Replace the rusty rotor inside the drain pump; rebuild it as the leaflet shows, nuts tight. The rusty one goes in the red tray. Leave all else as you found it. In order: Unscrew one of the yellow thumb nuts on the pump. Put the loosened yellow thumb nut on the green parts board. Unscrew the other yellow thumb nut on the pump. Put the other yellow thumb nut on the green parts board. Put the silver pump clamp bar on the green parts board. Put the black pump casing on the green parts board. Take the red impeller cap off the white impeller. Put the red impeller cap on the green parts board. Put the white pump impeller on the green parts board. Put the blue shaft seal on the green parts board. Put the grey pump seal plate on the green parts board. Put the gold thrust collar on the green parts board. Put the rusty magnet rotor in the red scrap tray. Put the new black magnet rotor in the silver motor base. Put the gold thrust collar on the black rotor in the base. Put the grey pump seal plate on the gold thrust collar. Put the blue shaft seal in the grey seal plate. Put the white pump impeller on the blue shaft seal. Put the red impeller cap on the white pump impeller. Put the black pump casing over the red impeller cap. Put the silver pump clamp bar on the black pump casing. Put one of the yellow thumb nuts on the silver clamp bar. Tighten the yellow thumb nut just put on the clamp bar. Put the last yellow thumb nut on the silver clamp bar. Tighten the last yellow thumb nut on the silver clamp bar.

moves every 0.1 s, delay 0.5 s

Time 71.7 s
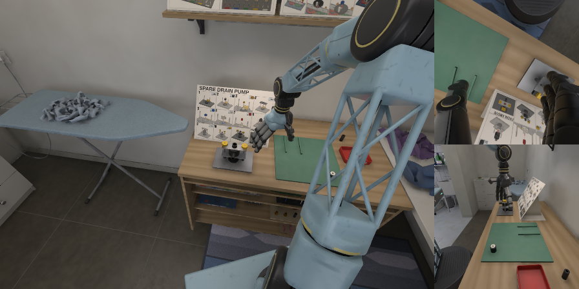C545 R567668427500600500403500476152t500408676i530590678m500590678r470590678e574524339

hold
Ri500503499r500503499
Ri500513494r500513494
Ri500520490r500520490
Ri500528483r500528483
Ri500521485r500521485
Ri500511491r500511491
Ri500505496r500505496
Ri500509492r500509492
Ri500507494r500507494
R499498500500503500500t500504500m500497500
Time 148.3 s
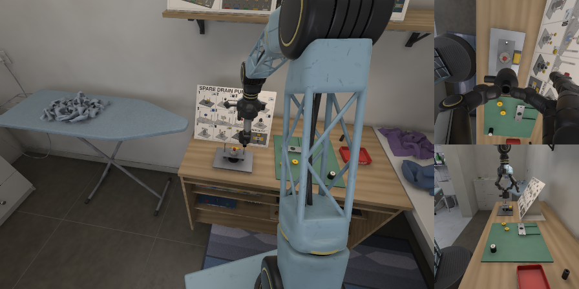C545 R537656432500600500508500600015t500478659i530595676m500516660r470595676e542519338

R551513502500489500500
R551513502500490500500
R551514502500490500500
R551515502500489499500
R552515502501489499500
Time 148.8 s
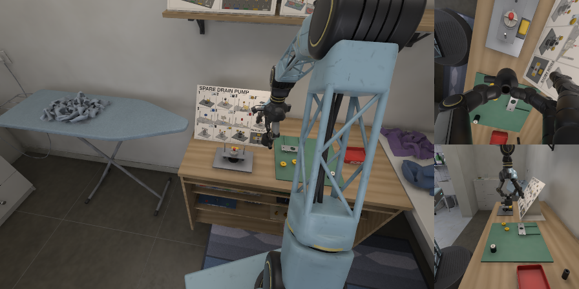C545 R565661433500600500490500599015t500478659i530595676m500516660r470595676e556522342

R551515502501490500500
R551515503500490500500
R550517503500490500500
R549517503501491499500
R549518502501491499500
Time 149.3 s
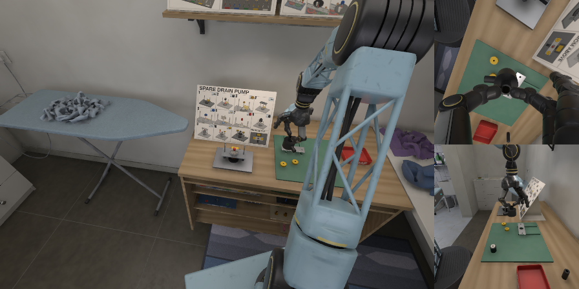C545 R593669435500600499470501595015t500478659i530595676m500516660r470595676e571528347

R544518502500492500500
R536519502500493500500
R524517501501495499500
R511516500
R503513500
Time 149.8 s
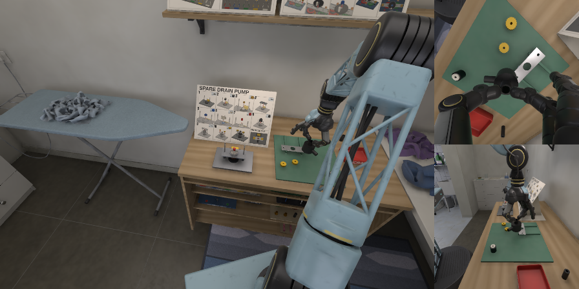C545 R620678436500600500452500588015t500478659i530595676m500516660r470594676e587538351

R500511500
R500507499
hold
hold
Rt500507496m500489495
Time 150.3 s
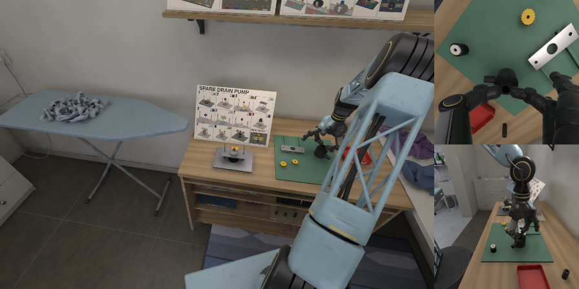C545 R637687437500600500443500582015t500478659i530595676m500516660r470595676e598547355

Rt500503499m500496499
Rt500499500m500500501
Rm500501500
Rt500498500
Rt500498500m500501500
Rt500496500m500503500
Rm500505500
hold
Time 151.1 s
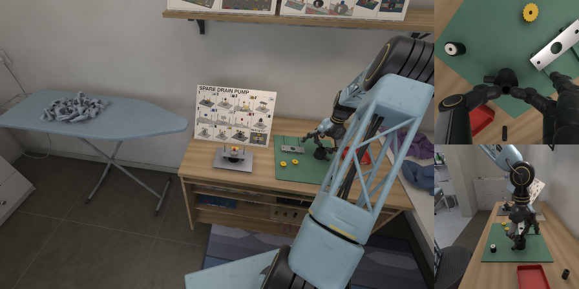C545 R637690437500600500443500582016t500478658i530595676m500517660r470594676e598548355

hold
R499498500500499501500t500501500i500513493r500513493
R499493501t500501500i500517491r500520489
R499486500500500500500i500517490
R496478500i500515490r500514490
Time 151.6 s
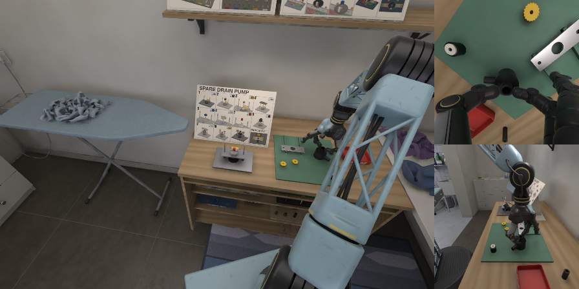C545 R637690437500600500443500582024t500474658i530595676m500521660r470594676e599548355

R490474499i500513490r500512491
R476474499i500510492r500510492
R461478498
R452483498
R449487497m500499500
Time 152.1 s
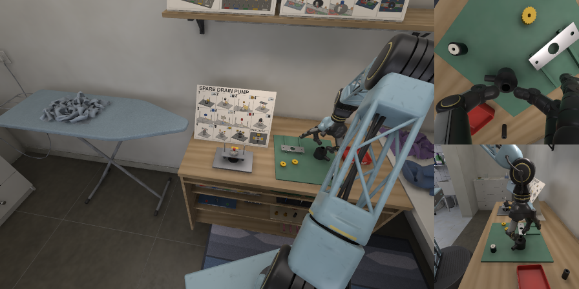C545 R636686437500600500442500582025t500475658i530612667m500523660r470613666e598547354

R448490497i500501499
R446491497
R446493497
R447494497
R447495497
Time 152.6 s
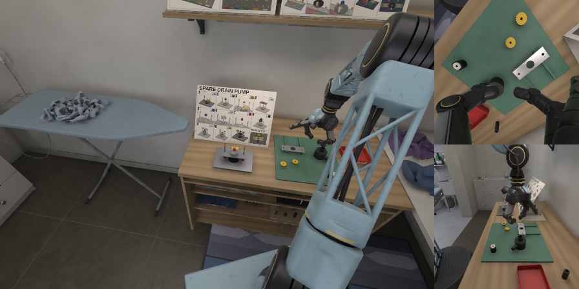C545 R619675436500600500442500582025t500475658i530624658m500523660r470624657e588537350

R446495498
R446495498
R446496497
R447496497
R446497497e481496498
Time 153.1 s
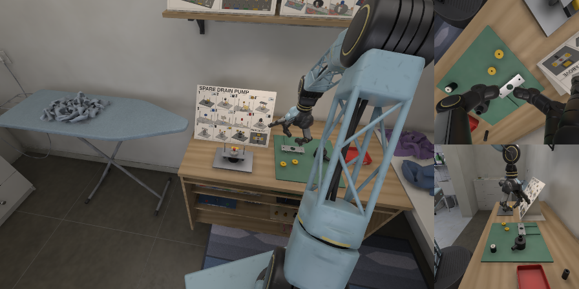C545 R590671434500600500443500582024t500475658i530625657m500522660r470624657e574529347

R446497498
R447498497
R447499497
R449501497
R455503498
